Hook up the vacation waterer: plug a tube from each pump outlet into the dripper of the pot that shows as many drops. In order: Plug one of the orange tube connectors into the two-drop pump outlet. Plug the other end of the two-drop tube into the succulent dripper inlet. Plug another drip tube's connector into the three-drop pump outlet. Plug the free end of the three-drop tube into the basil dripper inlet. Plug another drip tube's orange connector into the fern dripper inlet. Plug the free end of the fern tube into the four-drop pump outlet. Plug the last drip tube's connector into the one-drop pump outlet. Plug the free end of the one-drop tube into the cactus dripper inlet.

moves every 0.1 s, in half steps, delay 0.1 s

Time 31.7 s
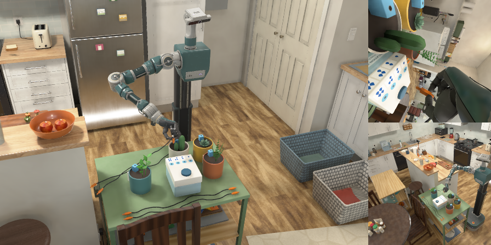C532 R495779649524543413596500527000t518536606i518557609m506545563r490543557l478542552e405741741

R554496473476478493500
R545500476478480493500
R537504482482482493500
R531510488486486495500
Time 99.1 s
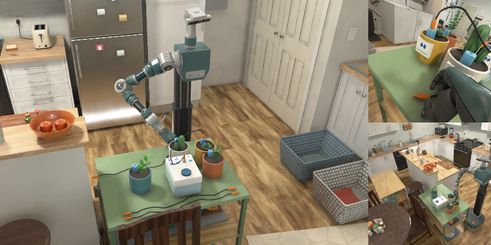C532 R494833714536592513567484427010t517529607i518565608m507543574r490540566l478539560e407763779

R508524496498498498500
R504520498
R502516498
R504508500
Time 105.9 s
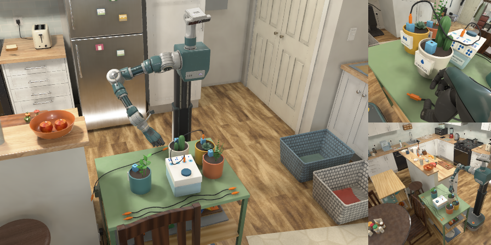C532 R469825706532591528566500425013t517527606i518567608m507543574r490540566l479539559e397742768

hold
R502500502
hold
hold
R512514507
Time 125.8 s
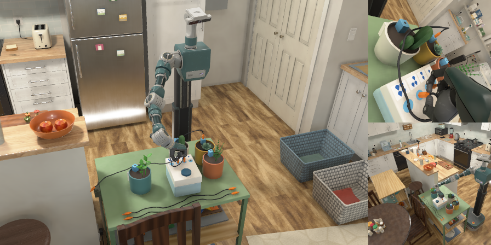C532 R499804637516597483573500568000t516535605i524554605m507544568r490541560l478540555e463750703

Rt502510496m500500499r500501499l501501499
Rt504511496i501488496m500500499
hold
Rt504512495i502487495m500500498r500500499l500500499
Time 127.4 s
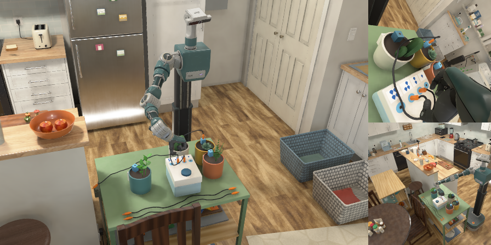C532 R498791638515597483573500568014t518526606i518566607m506544574r490540567l478539559e456750705

Rt500502500
hold
Rt500502500
hold
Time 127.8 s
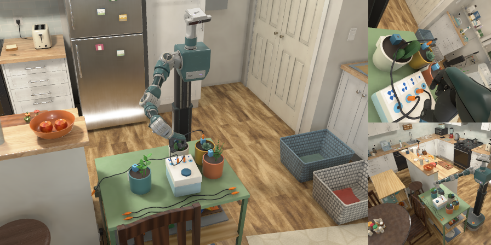C532 R498788638515597483573500568013t517527606i518566607m506544574r490540566l478539559e456749704

hold
hold
hold
R487494509500508500500
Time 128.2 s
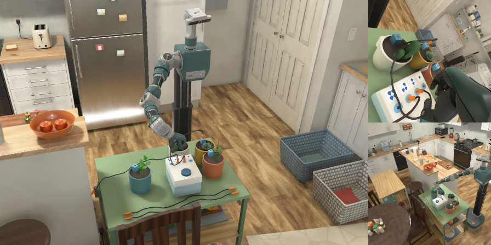C532 R498788638515597484573500568012t517528606i518566607m506544574r490540566l478539559e456749704

R473488513498516500500
R457484516498522498500
R447482519498528498500
R441478521498534498500
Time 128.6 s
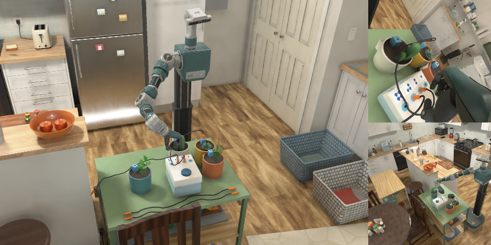C532 R491786640514597481582500558012t517528606i518566607m506544574r490540566l478539559e448751708

R439476521498536498500
R439478521498536498500
R439480521498536500500
R441480519498536500500e435492546
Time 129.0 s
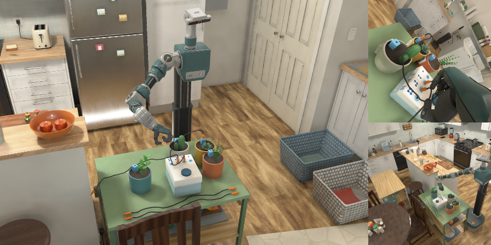C532 R475781645508597476595500530012t517528606i518566607m506544574r490540566l478539559e430754721

R441482517498536500500e439488549
R439488517498536500500
R441492513496536500500
R441496509496536500500
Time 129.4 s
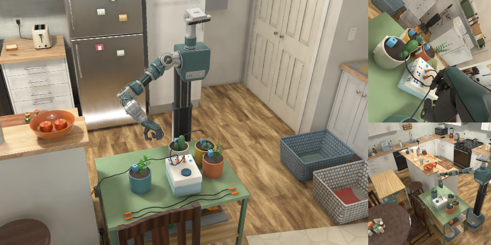C532 R463778647502596473600500507012t517528606i518566607m506544574r490540566l478539559e420752729

R444498507498536500500
R444504505498536500500
R446510503498536502500
R448516499498536502500
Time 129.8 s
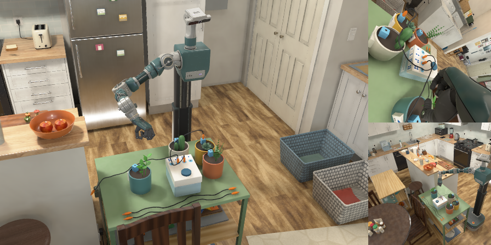C532 R450779648494596472598500479012t517528606i518566607m506544574r490540566l478539559e411750739

R448520495496536502500
R448526493496536502500
R450528491498536502500
R453532489498536502500
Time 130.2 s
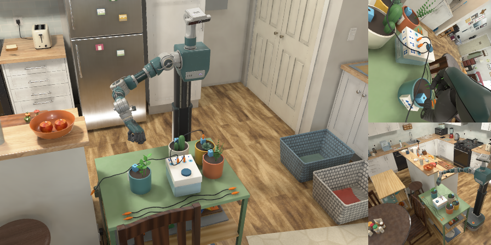C532 R436785646485595473587500450012t517528606i518566607m506544574r490540566l478539559e406749747

R453536485498536502500
R453540483498536502500
R455542483498536502500
R455544481498536502500
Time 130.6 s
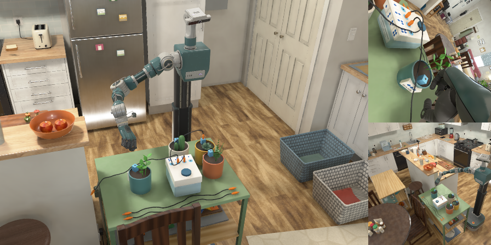C532 R426792642478595477572500431012t517528606i518566607m506544574r490540566l478539559e406751749

R455544479498536504500
R455546479498536504500
R457546480498536504500
R457548480498536504500
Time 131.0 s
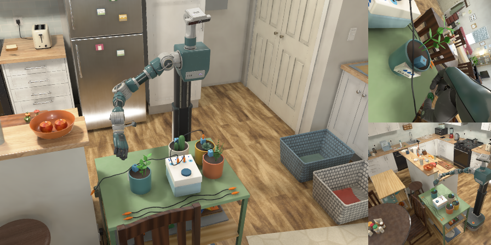C532 R416803637471594483551500414012t517528606i518566607m506544574r490540566l478539559e409755747

R457548480498536504500
R459546482498534502500
R463542484498532502500
R469540486500528504500
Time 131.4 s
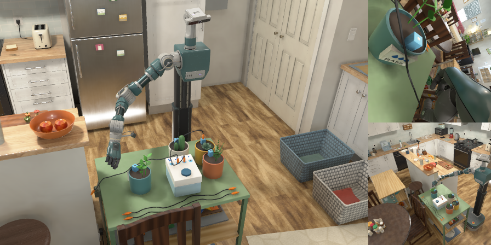C532 R406813633466594490526500404012t517528606i518566607m506544574r490540566l478539559e415761743

R476538491500522504500
R486534495500514502500
R494530500498508502500
R500518502498504502500
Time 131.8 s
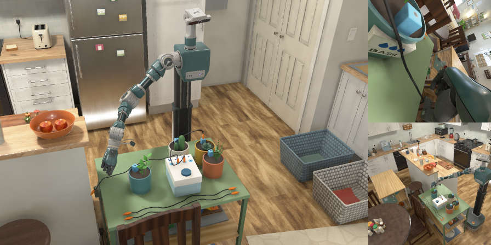C532 R401823630463593496511500401012t517528606i518566607m506544574r490540566l478539559e422765738

hold
hold
hold
R500510502500502500500
R498522502
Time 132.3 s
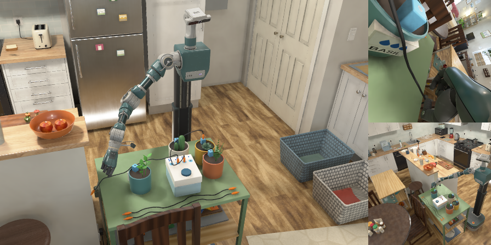C532 R401824630463593495511499401012t517528606i518566607m506544574r490540566l478539559e423766737

R498526500502502500500
R498522500
R500518502500502500500
R500516504
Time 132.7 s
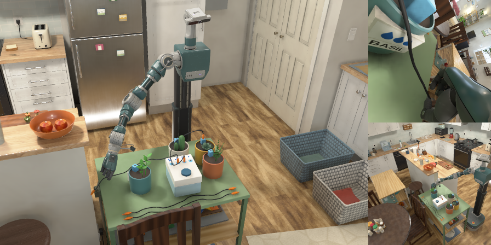C532 R400830630463593497509501400012t517528606i518566607m506544574r490540566l478539559e426767735

R500506502500502500500
hold
hold
hold
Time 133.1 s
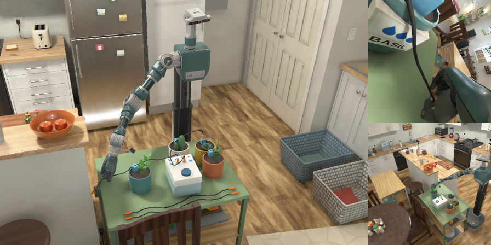C532 R400831629463593498508501400012t517528606i518566607m506544574r490540566l478539559e427767734

hold
hold
R502496504
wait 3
R502496504t500504500i500496500
R502494504
Rt500504500i500495500
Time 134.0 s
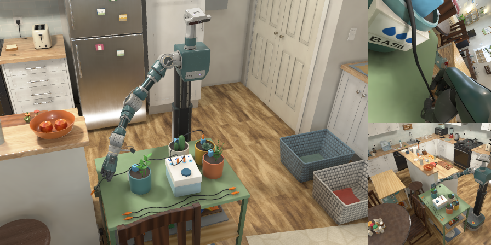C532 R400831630463593498508501400008t517531606i518564608m506544574r490540566l478539559e426767734

Ri500495500
Rt500502500
Rt500502500i501495500
Rt500502500i500495500
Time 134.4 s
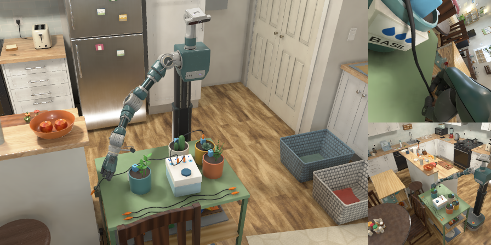C532 R399831630463593498508501400003t517533606i518559608m506544574r490540566l478539559e426767734

Rt500503500i500495500
Rt500503500i500495500
R504492506t500503500i501495500
R507480510t500503500i501495499
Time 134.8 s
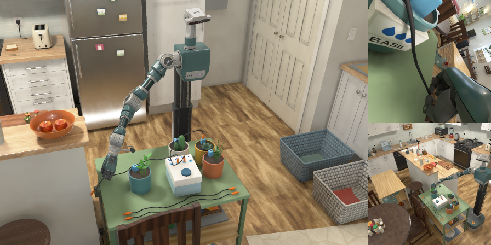C532 R400831630463593498508501400000t517536607i519554608m506544574r490540566l478539559e426767734

R511468519t500503499i501494498
R516460529498502500500t500505499
R524458541498508500500t500500499i500499499
R531464556500514500500t500504498i501495497r500500499
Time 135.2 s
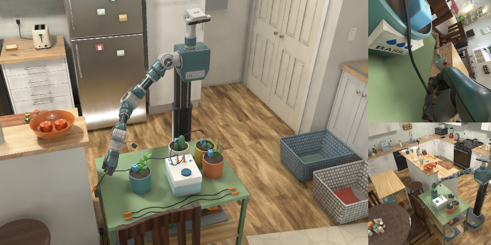C532 R402824634463593497507500400000t518537607i519553609m506544574r490540566l478539559e422767740

R538478564502518502500t501508495i502492494m500500497r500500497l501500498
R544492567502518504500t501511494i502489493
R548508567502520506500m500500497r500500497l501501497
R549520563501520510500m500500497r500500497
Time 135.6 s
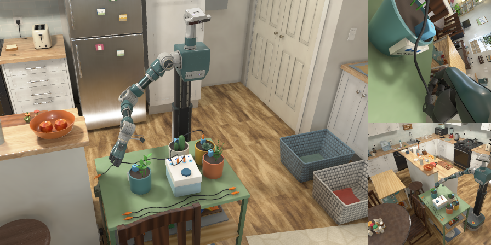C532 R411820648461592502494500400000t519538606i521551608m506544571r490540564l479539557e417769751

R549532557503518512500m500500497l500500498
R545542547503514512500m500500497r500500497l500500498
R536546536503512514500m500500497r500500497l500500498
R527548524503508512500m500500497l500501498
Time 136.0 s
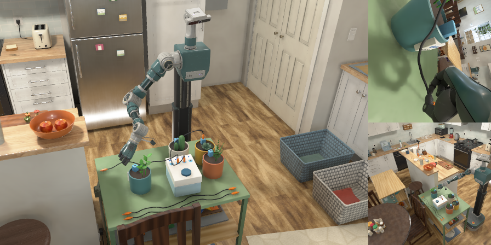C532 R420828659454588509481500402000t519538606i520551608m506544568r490540561l479540555e422777758

R517544513503506510500m500500497r500501497l500501498
R510536509502504508500m500500497l500501498
R508524506502502506500m500501498l500501498
Rm500501498r499501499
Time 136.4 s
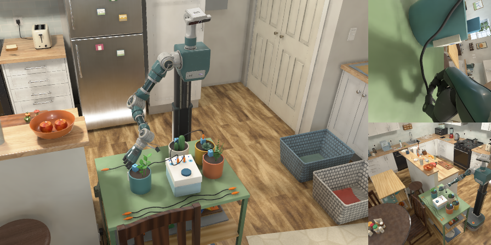C532 R423837662448584513477501403000t519538606i520551608m506544564r491541557l478541552e429782758

R502500502r499501499
hold
Rr500501499
hold
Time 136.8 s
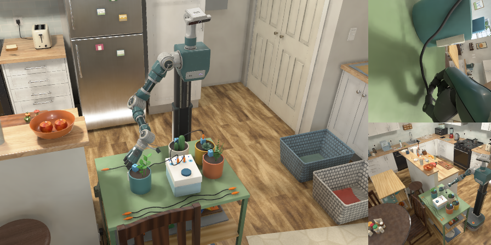C532 R423837662447584513477501403000t519538606i520551608m506545563r490542556l478542551e429782757

R500498502r500501499
hold
R500500500
hold
hold
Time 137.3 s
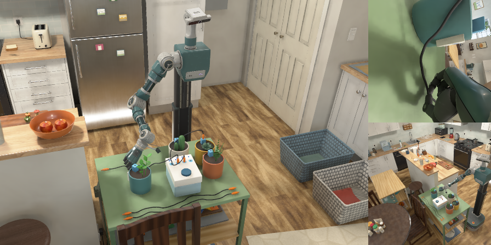C532 R423838661447584513477501403000t519538606i520551608m506545563r490543556l478542551e429782757

hold
hold
R500498504
hold
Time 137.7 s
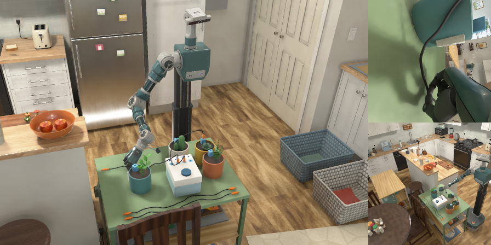C532 R423838661447584513477501403000t519538606i520551608m506545563r490543556l478542551e429782757

hold
hold
hold
hold
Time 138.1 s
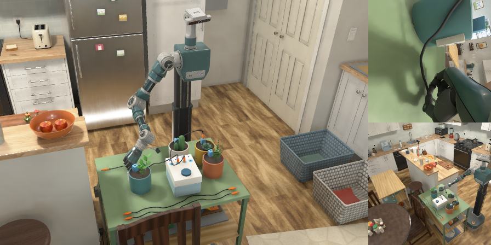C532 R423838662447584513477501403000t519538606i520551608m506545563r490543556l478542551e429782757

R502498502
Rt500507496i501494496m500500502r500500501l500500501
Rt499499499i499504499m500499506r500499504l501499504
Rt499492500i498512500m500500508r500498508l501498507
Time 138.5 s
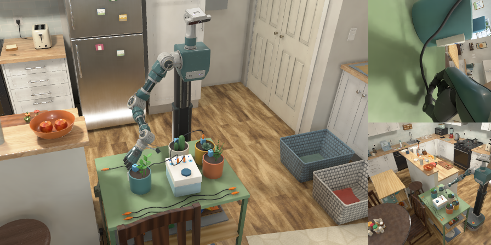C532 R423838661447584513477501403000t519538606i520551608m506545563r490543556l478542551e429782757

Rt499490502i496514500m500500506r500499505l500498504
Rt499490502i497512500m500500506
Rt499496500i498505500m500499504r500500502l500500502
Ri500501500m500499503
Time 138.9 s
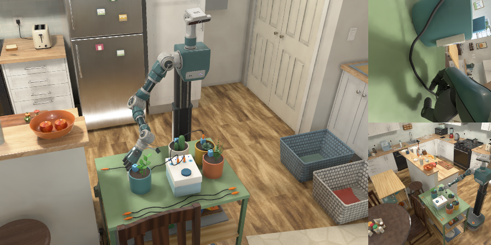C532 R423838661447584513477501403013t518528607i517566608m506544572r490541562l478539557e429782757

Rt500501499
R502500502r500500502
Rl500499501
R500490502r500499501
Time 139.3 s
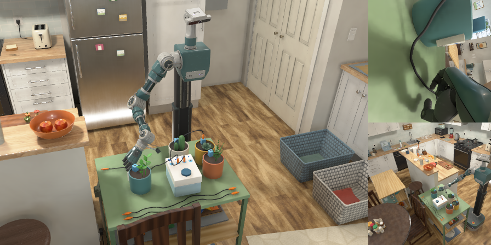C532 R423838661447584513477501403012t517528606i518566608m506543574r490541565l478540559e429783757

R500474502
R492460504498498500500
R482452503498496498500l501500500
R462450504498492494500
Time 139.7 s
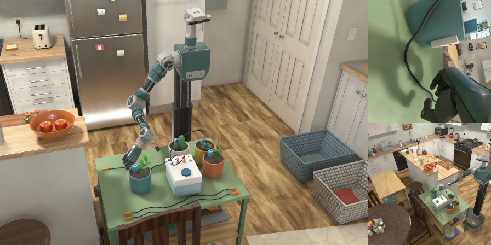C532 R422833661447584512478500403011t517528606i518566608m506543574r490540566l478539560e427781758

R442452505499488490500
R428460506499484486500
R420468506499480484500
R422482506497482486500
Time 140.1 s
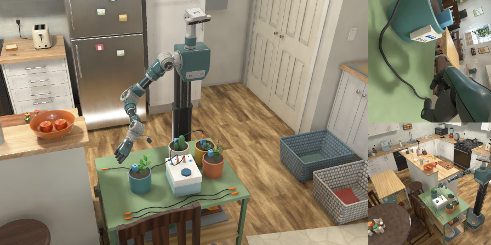C532 R411824662453588507486501401011t517528606i518566608m506543574r490540566l479539560e416773763

R430496504497484488500
R446504505499488490500
R458502504498492492500
R476500503500494496500
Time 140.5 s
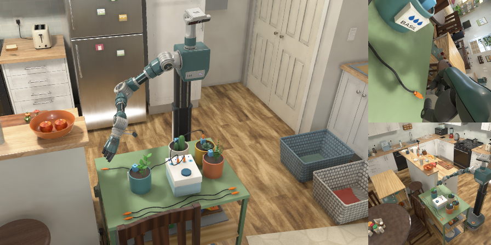C532 R395822662461592501498500400011t517528606i518566608m506543574r490540566l479539560e408763767

hold
hold
hold
hold
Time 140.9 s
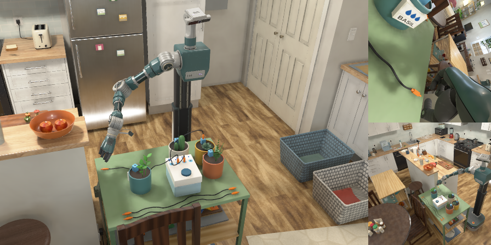C532 R392823662463593500501501400011t517528606i518566608m506543574r490540566l479539560e406761767

R502500502
R502502504
R504500504
hold
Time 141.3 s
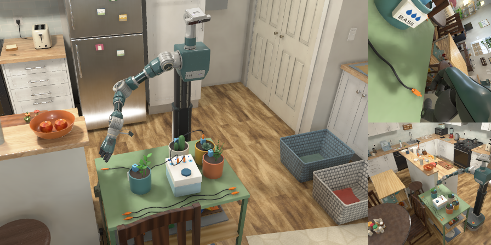C532 R392823662463593500501501400011t517528606i518566608m506543574r490540566l479539560e406761767

hold
R498512498500496508500
R494524494499492518500
R495530490499490522500
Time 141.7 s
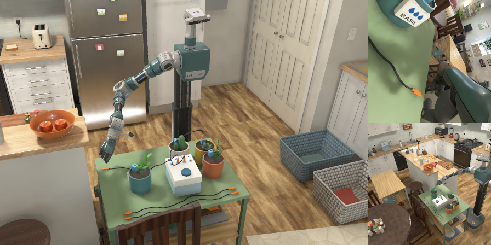C532 R392825661459591499503501400011t517528606i518566608m506543574r490540566l479539560e407762767

R495532490497488522500
R494532492497488522500
R494532494497490520500
R496528496497492514500
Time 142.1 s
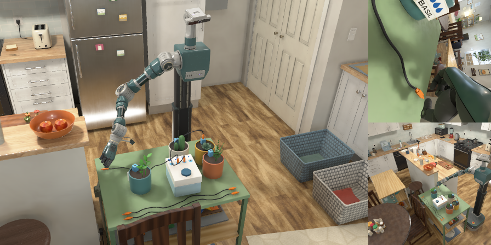C532 R390832659445583494511500401011t517528606i518566608m506543574r490540566l479539560e410766765

R500528498498496508500
R500524500500498504500
R502522502
R500516502
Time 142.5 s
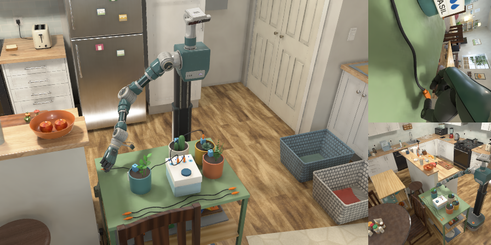C532 R389839658441580492515500401011t517528606i518566608m506543574r490540566l479539560e415771763

R502512502498500500500
hold
hold
hold
